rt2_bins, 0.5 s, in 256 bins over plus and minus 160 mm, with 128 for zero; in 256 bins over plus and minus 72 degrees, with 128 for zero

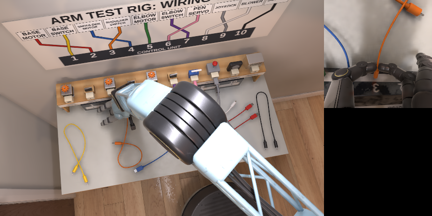R 727 394 27, 14 10 -99, 0 99 10, 1, tips 0 -15 158, 30 108 170, 0 9 160, -30 110 168. Base. Camera 362 338 1157, 28 -9 -96, -27 -96 0

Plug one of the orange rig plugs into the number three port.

0 135 127 128 128 128 128 255 128 129 127 128 124 131 128 127 127 128 122 130 128 128 128
